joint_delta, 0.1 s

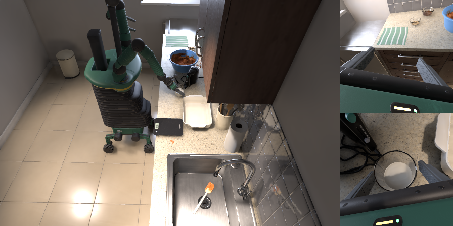R joints 26 32 15 126 119 18 25, 552 -206 954, 59 26 -76, 40 -92 0, 110. L joints 105 6 -20 127 59 83 19, 101 530 1170, 83 26 -49, 6 -93 -37, 110. Torso joints 675. Base. Camera 455 -1706 2264, 0 68 -73, 100 0 1

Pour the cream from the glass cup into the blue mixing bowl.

R484511486494526506478500 L501501500499500501499500 B500500500
